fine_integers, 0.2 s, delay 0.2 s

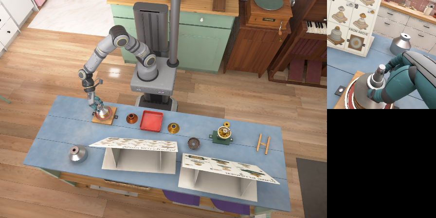R 378 -230 102, 6 47 -88, 99 -15 -1, 20, tips 12 16 104, 13 61 105, 5 37 57. Base. Camera 964 264 1203, -50 -9 -86, -16 99 -1
37845,-22959,10227,-20978,-18070,-5174,1996,1248,1638,10417,1273,6099,10518,534,3687,5653,0,0,0

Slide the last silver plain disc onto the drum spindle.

37832,-23009,9837,-20995,-18081,-5149,469,1263,2094,10348,1298,5733,10480,536,3686,5663,3,-14,0
